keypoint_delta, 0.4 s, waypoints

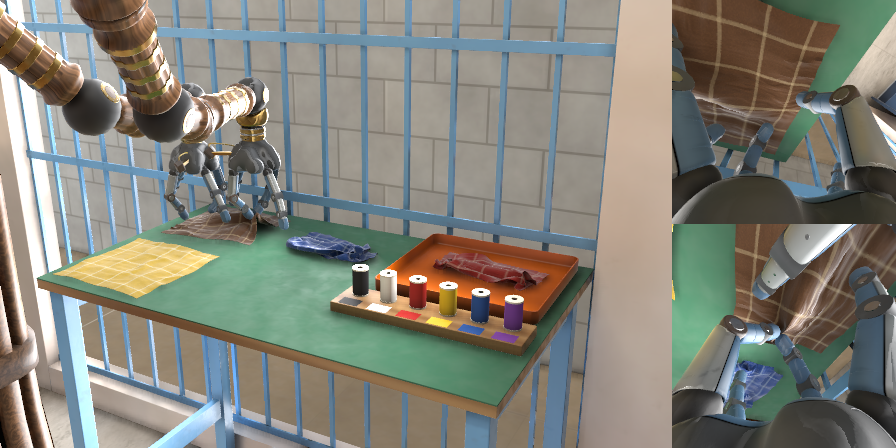R -203 585 1773, 0 100 0, 80 0 60, 0, tips 0 -22 175, 116 0 177, 0 -4 172, -115 0 177. L -364 611 1873, 0 100 0, -80 0 -60, 55, tips 0 37 179, 146 0 158, 0 -38 179, -146 0 157. Base. Camera 618, -1 33 94, 100 2 0

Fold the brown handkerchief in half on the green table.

R500500499501501501501501501t500516490i501500499m500478482r499500500 L501510497506501505498499499t500500500i500500500m500500500r500500500 B500500500
